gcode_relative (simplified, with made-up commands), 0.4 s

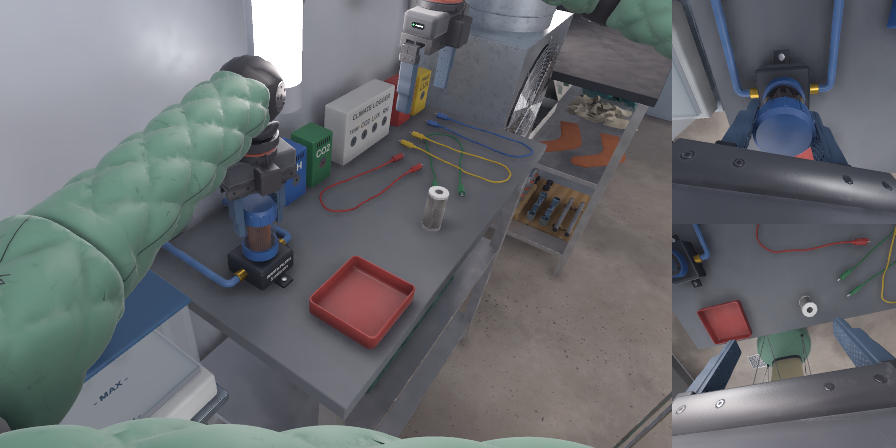R 625 -144 279, 0 0 -100, 0 -100 0, 110. L 755 90 105, 0 0 -100, -29 -96 0, 55. Base. Camera 355 485 562, 42 -65 -64, -81 -58 6

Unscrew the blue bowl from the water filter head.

T2 G91 G1 X0.1 Y0.1 Z0.4 A0.3 B-0.1 C46.7 S43.7
